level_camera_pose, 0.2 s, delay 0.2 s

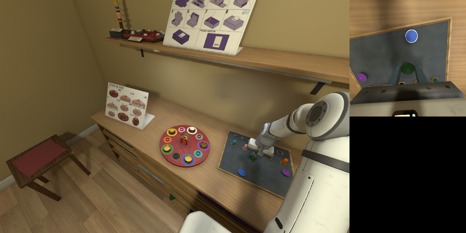R 453 653 392, 1 100 1, -84 0 55, 37. Base. Camera 743, 0 65 76, 100 0 0
R613663348501600501416500555037 B500500500

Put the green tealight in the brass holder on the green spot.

R588661353500600501416500555033
